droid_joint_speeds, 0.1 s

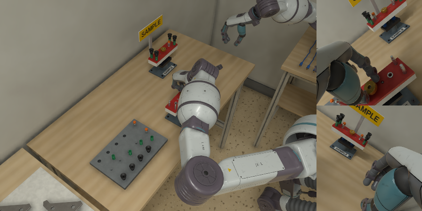R joints 132 47 -68 118 74 -94 59, 690 -115 239, 0 0 -100, 99 15 0, 28, tips 21 34 153, 34 82 155, 9 82 154. L joints -22 114 71 126 74 -71 61, 676 258 149, 1 0 -100, -100 3 -1, 1, tips 3 -42 153, 41 -73 155, 9 -55 88. Torso joints 284. Camera 92 997 1123, 47 -47 -75, -71 -71 0

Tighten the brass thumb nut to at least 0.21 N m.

[0.00, 0.00, 0.00, 0.00, 0.00, 0.00, 0.00, 0.76, 0.000, 0.000, 0.000, 0.000, 0.000, 0.000, 0.000, 0.000, 0.000, 0.00, 0.00, 0.00, 0.00, 0.00, 0.00, 0.00, 0.93, 0.037, 0.034, 0.000, -0.043, -0.033, 0.000, 0.000, 0.000, 0.000, 0.000]
